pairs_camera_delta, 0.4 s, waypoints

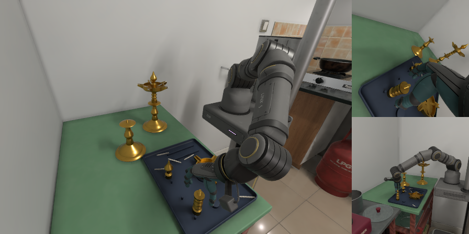R 62 199 423, -4 88 47, -69 -37 63, 65, tips 13 1 104, 18 77 105, 3 79 105. Base. Camera 467, 4 -88 -48

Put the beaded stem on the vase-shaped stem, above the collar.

position x=-1 y=+14 z=+8 rotation rx=+0.5 ry=-0.1 rz=-0.2 grip=-16 thumb thumb_x=+0 thumb_y=+8 thumb_z=+0 index index_x=+0 index_y=-9 index_z=+0 middle middle_x=+0 middle_y=-8 middle_z=+0 | base forward=+0 left=+0 turn_left=+0.0
